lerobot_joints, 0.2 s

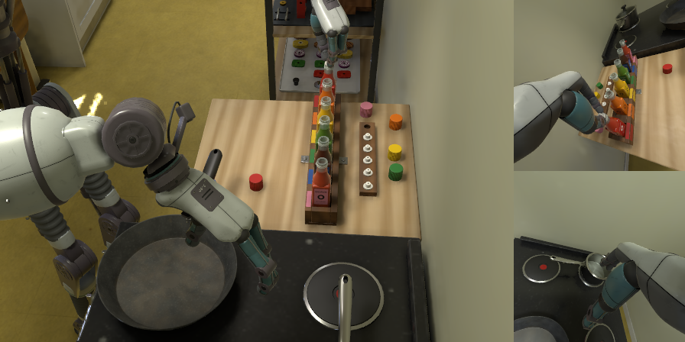R joints 100 49 -84 94 -116 71 -132, 805 -245 325, 0 0 -100, 100 0 0, 119, tips 21 -14 152, 30 130 154, 6 130 155. L joints 84 86 -84 111 89 -43 -5, 591 462 188, 3 -1 -100, -88 47 -3, 0, tips 21 -43 153, 25 -71 155, 9 -55 79. Torso joints 555. Base. Camera 1191 -673 1084, -42 56 -71, 83 55 -5
{"right_j1.pos": 100.4, "right_j2.pos": 49.3, "right_j3.pos": -83.5, "right_j4.pos": 94.4, "right_j5.pos": -116.1, "right_j6.pos": 70.8, "right_j7.pos": -131.8, "right_grip.pos": 100, "right_thumb_x.pos": 21.3, "right_thumb_y.pos": -13.6, "right_thumb_z.pos": 151.9, "right_index_x.pos": 30.0, "right_index_y.pos": 129.6, "right_index_z.pos": 153.6, "right_middle_x.pos": 5.7, "right_middle_y.pos": 130.3, "right_middle_z.pos": 154.5, "left_j1.pos": 84.3, "left_j2.pos": 86.2, "left_j3.pos": -83.8, "left_j4.pos": 110.6, "left_j5.pos": 88.8, "left_j6.pos": -42.8, "left_j7.pos": -5.3, "left_grip.pos": 0, "left_thumb_x.pos": 20.7, "left_thumb_y.pos": -43.1, "left_thumb_z.pos": 152.9, "left_index_x.pos": 24.8, "left_index_y.pos": -71.0, "left_index_z.pos": 154.8, "left_middle_x.pos": 8.8, "left_middle_y.pos": -55.4, "left_middle_z.pos": 78.9, "t1.pos": 555.4, "forward.pos": 0.0, "left.pos": 0.0, "turn_left.pos": 0.0}

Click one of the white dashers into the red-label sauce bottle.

{"right_j1.pos": 100.3, "right_j2.pos": 49.3, "right_j3.pos": -83.6, "right_j4.pos": 94.3, "right_j5.pos": -116.1, "right_j6.pos": 70.7, "right_j7.pos": -131.8, "right_grip.pos": 100, "right_thumb_x.pos": 21.2, "right_thumb_y.pos": -13.5, "right_thumb_z.pos": 151.9, "right_index_x.pos": 30.0, "right_index_y.pos": 129.5, "right_index_z.pos": 153.6, "right_middle_x.pos": 5.7, "right_middle_y.pos": 130.2, "right_middle_z.pos": 154.5, "left_j1.pos": 84.2, "left_j2.pos": 86.1, "left_j3.pos": -83.8, "left_j4.pos": 110.4, "left_j5.pos": 88.9, "left_j6.pos": -42.8, "left_j7.pos": -5.3, "left_grip.pos": 0, "left_thumb_x.pos": 20.7, "left_thumb_y.pos": -42.1, "left_thumb_z.pos": 152.9, "left_index_x.pos": 24.4, "left_index_y.pos": -71.2, "left_index_z.pos": 154.6, "left_middle_x.pos": 8.8, "left_middle_y.pos": -55.5, "left_middle_z.pos": 78.9, "t1.pos": 555.5, "forward.pos": 0.1, "left.pos": 0.0, "turn_left.pos": 0.0}
